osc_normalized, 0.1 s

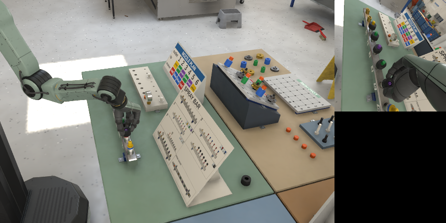R 561 -189 135, -4 -20 -98, 59 79 -19, 28, tips 19 32 148, 31 79 150, 7 79 150, -13 51 67. Base. Camera 582 -1160 977, 12 78 -61, 99 -13 3

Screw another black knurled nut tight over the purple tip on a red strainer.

[-0.002, -0.005, -0.018, 0.000, 0.000, 0.000, 0.76, 0.000, 0.000, 0.000, 0.000, 0.000, 0.000, 0.000, 0.000, 0.000, 0.000, 0.000, 0.000, 0.000, 0.000, 0.000]
